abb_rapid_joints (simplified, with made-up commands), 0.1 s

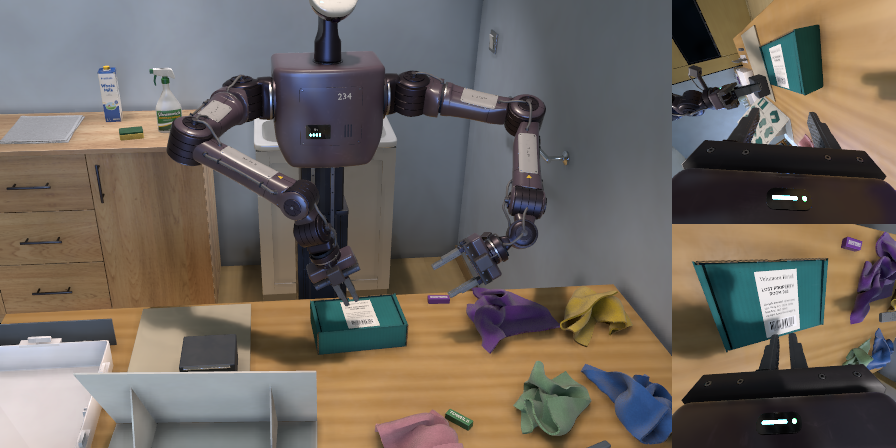R joints 91 27 -109 90 -49 12 154, 502 4 139, -1 42 -91, -3 91 42, 13. L joints 78 70 -104 89 -31 50 109, 496 232 170, 8 -87 -49, 30 49 -82, 69. Torso joints 830. Base. Camera 1837 -209 1067, -87 12 -48, 13 99 1
T_ROB_R: MoveAbsJ [90.9,27.0,-108.9,90.5,-48.9,11.9,154.1], v10, fine, tool0;
T_ROB_R: g_MoveTo 13.2;
T_ROB_L: MoveAbsJ [77.7,69.5,-103.7,88.6,-31.3,49.8,108.7], v10, fine, tool0;
T_ROB_L: g_MoveTo 69.4;
Set_torso [830.5];
Set_base [0.0,0.0,0.0];

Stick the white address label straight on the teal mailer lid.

T_ROB_R: MoveAbsJ [94.5,34.2,-109.8,94.3,-50.7,15.2,151.4], v300, fine, tool0;
T_ROB_R: g_MoveTo 46.0;
T_ROB_L: MoveAbsJ [78.1,69.7,-103.6,88.7,-31.7,49.9,108.8], v30, fine, tool0;
Set_torso [826.0];
Set_base [-0.1,0.0,0.0];
